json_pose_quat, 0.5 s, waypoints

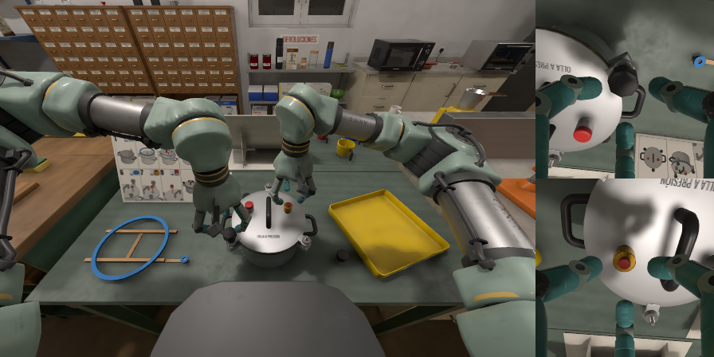R 446 -60 203, -1 0 -100, 40 92 0, 45, tips 0 -31 147, 26 16 146, -27 15 146. L 350 99 210, 0 0 -100, -65 76 0, 47, tips 0 32 146, 27 -15 146, -28 -16 146. Base. Head 0 42. Camera 110 0 576, 74 0 -68, 0 -100 0
{"right": {"position": [0.446, -0.060, 0.203], "rotation": [0.003, -0.203, -0.979, 0.000], "gripper": 0.045, "thumb": [0.000, -0.031, 0.147], "index": [0.026, 0.016, 0.146], "middle": [-0.027, 0.015, 0.146]}, "left": {"position": [0.350, 0.099, 0.210], "rotation": [0.001, 0.345, -0.938, -0.001], "gripper": 0.047, "thumb": [0.000, 0.032, 0.146], "index": [0.027, -0.015, 0.146], "middle": [-0.028, -0.016, 0.146]}, "base": [0.000, 0.000, 0.000], "head": [0.000, 0.738]}

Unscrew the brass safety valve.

{"right": {"position": [0.445, -0.062, 0.159], "rotation": [0.004, -0.240, -0.971, 0.001], "middle": [-0.027, 0.016, 0.146]}, "left": {"position": [0.350, 0.097, 0.165], "rotation": [0.002, 0.312, -0.950, -0.001], "thumb": [0.000, 0.031, 0.147], "middle": [-0.027, -0.016, 0.146]}, "head": [-0.001, 0.739]}
